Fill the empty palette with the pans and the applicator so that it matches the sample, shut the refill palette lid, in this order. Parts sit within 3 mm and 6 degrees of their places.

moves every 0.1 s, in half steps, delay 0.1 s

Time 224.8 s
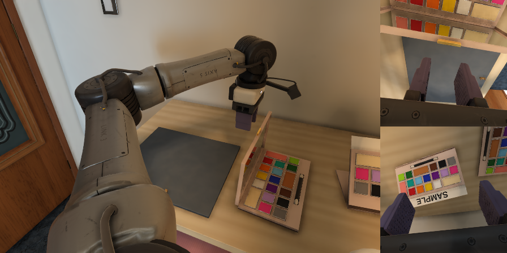C533 R603552339500600500409500542094e655517277 L532583381500600500452500413037e458550349

L500500500
hold
L500502500
L502516498
L506532497
L517542490
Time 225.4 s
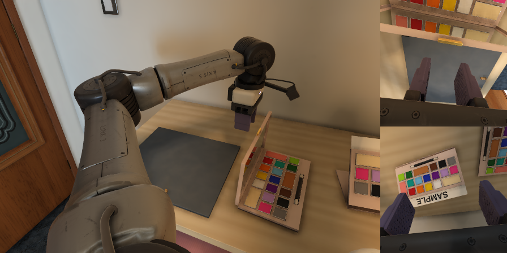C533 R603552339500600500409500542094e655517277 L533586381500600500451500413037e458552349

L532544482
L551532472
L566518464
L572520460
L570532460
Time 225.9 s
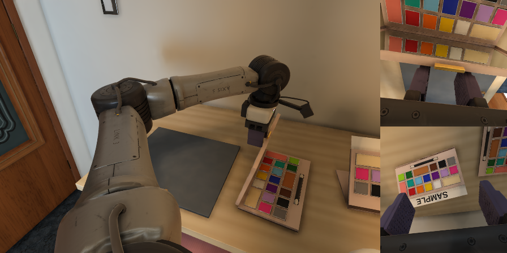C533 R603552339500600500409500542094e655517277 L545594374500600500452500413037e468556352

L562544465
L557552469
L549562472
L540568477e534528500
L528566485
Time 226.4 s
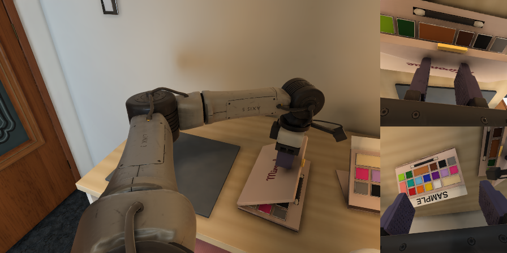C533 R603552339500600500409500542094e655517277 L560608365500600500452500413037e480563353

L517556490
L509542495
L506530497
L502520498
L500514500
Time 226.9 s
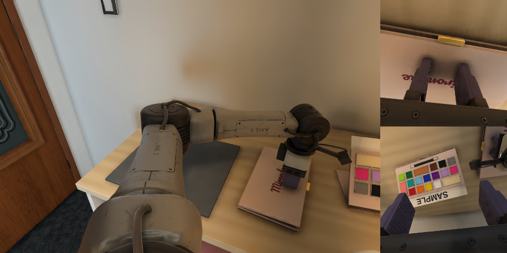C533 R603552339500600500409500542094e655517277 L564620363500600500451500413037e483568353

L500516500
L500520500
hold
hold
L498488500500500500540
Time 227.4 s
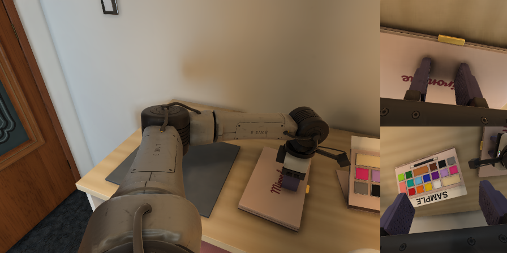C533 R603552339500600500409500542094e655517277 L564621363500600500452500413037e483569352

L496460500500500500540
L491422507500500500540
L483402512500500500540
L477400513500500500540
L475414513500500500536
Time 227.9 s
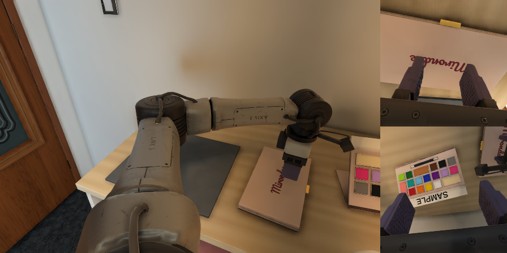C533 R603552339500600500409500542094e655517277 L561604365500600500452500413063e480559354

L481434510
L487456508
L492478503
L498494500
L500500500
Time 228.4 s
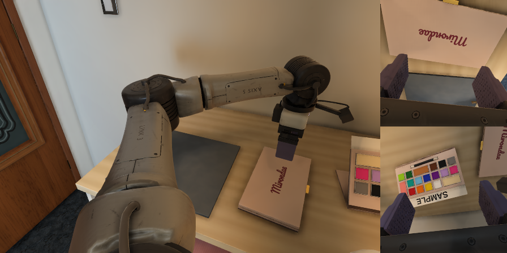C533 R603552339500600500409500542094e655517277 L557591367500600500451500413094e477554354

hold
hold
hold
hold
hold
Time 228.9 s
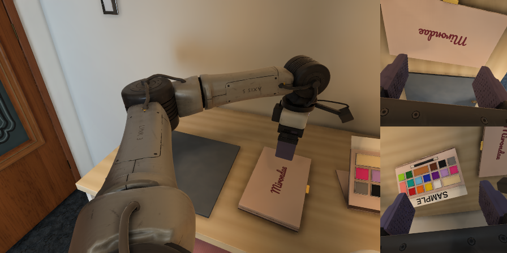C533 R603552339500600500409500542094e655517277 L557591367500600500452500413094e477554354

hold
hold
hold
hold
hold
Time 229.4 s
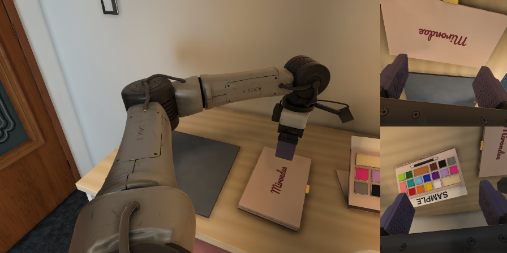C533 R603552339500600500409500542094e655517277 L557591367500600500452500413094e477554354

done
